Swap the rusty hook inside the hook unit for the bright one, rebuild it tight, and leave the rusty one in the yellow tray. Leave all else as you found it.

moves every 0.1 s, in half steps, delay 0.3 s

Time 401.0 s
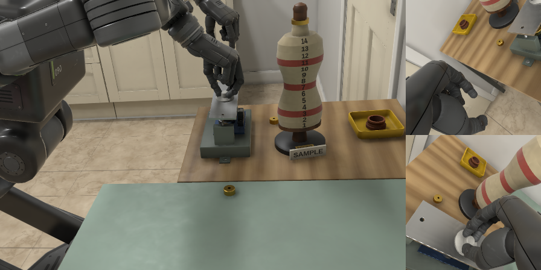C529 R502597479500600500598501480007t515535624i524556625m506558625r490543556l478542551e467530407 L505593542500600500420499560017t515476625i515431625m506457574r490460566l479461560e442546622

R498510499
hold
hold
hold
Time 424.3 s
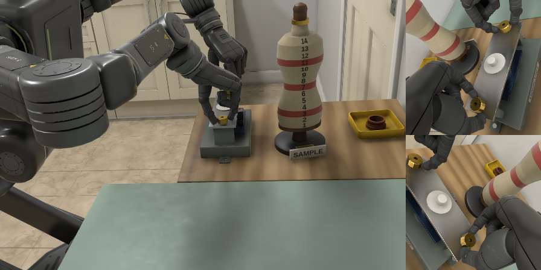C529 R500603459499600499589501546013t516528624i515566625m506545563r490542557l478541552e447551375 L504603499500600500427500568015t515473624i516432626m506456569r490460561l479461556e475541592

R499498502500406500500m500500502r500499504l500500503 L500498500501404498500r500500502l500500502e539494411
R497498501502404501500m500500502r500500502l500500502 L500498500500402500500
R497498501503398499500m500500502r500500502l500500502 L499500502500398500500m500500501e531496401
R497498501501390498500m500500502 L497500501502392501500l501500500e522472393
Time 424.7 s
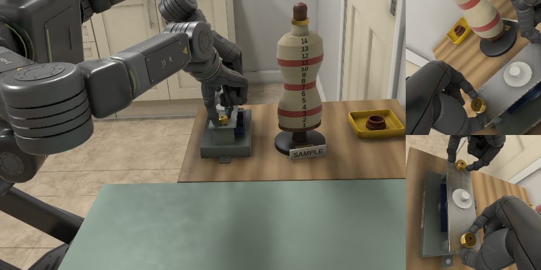C529 R500603459500600499547501588014t515526624i516568625m506544568r490540564l479539557e447552374 L504603499501600500401501514015t515474624i515432625m506457573r490460565l478461558e482540579

R498498503501384498500m500500502 L497500501502386501500e508438385
R498496503500386500500t500501500i500501500m500500504 L497496501502386501500t500499500i500501500e498434390
R496496502500412500500t500504500 L496496502500410500500t500496500i500504500
R497498501500444500500 L496496502500444500500
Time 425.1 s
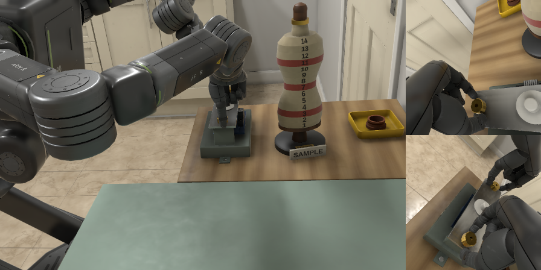C529 R500603459500600499482501598014t515526624i515568625m506543571r490540566l478539559e455557383 L504603499501600500414500450015t515474624i515432625m507457574r490460566l479461559e486535560

Rt499504500i499501500 L498498503500476500500t500496500i500505500e501500484
R499498502500492500500t499503500 Lt500499500i500505500
Rt500503500 Lt500501500i500503500
Rt501500500i500499500 Lt501495499i501504499m500500499
